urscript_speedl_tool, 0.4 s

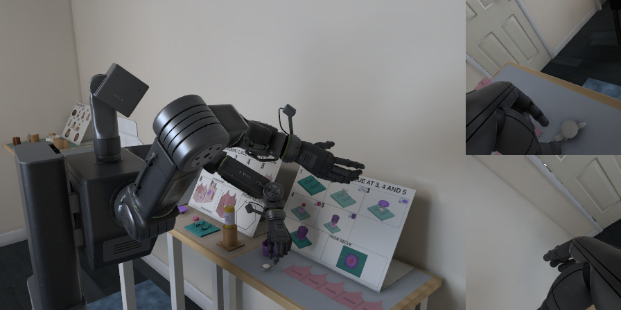R 250 243 893, 83 13 54, 46 37 -80, 81, tips 13 -10 103, 18 89 104, 3 90 105, -11 90 102, -24 88 86. L 111 629 1122, -14 99 -8, -30 3 95, 12, tips 13 -22 104, 12 -56 105, 5 -37 62, -9 -34 56, -18 -33 50. Base. Camera 662, -1 26 97, 100 2 0

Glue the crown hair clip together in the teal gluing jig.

speedl(in_tool([0.000, 0.000, 0.000, 0.00, 0.00, 0.00]), a=5) # right
rq_move(0) # right
set_thumb([0.000, 0.000, 0.000]) # right
set_index([0.000, 0.000, 0.000]) # right
set_middle([0.000, 0.000, 0.000]) # right
set_ring([0.000, 0.000, 0.000]) # right
set_little([0.000, 0.000, 0.000]) # right
speedl(in_tool([-0.001, -0.001, 0.037, 0.02, 0.01, 0.01]), a=5) # left
rq_move(216) # left
set_thumb([0.000, 0.000, 0.000]) # left
set_index([0.000, 0.000, 0.000]) # left
set_middle([0.000, 0.000, 0.000]) # left
set_ring([0.000, 0.000, 0.000]) # left
set_little([0.000, 0.000, 0.000]) # left
set_base([0.000, 0.000, 0.000])
